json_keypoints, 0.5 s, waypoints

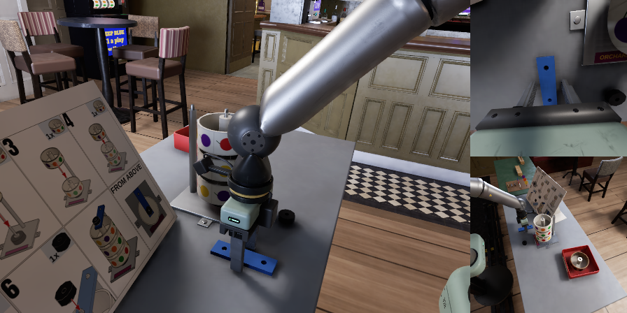R 486 98 14, 0 1 -100, -1 -100 -1, 50. Camera 350 503 410, 33 -83 -45, -92 -40 5
{"arm": {"points": [485.8, 97.3, 134.1, 485.9, 133.5, 14.4, 485.2, 63.0, 13.8]}}

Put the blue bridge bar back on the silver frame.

{"arm": {"points": [485.2, 99.1, 134.4, 485.2, 117.3, 14.4, 484.8, 80.6, 14.4]}}
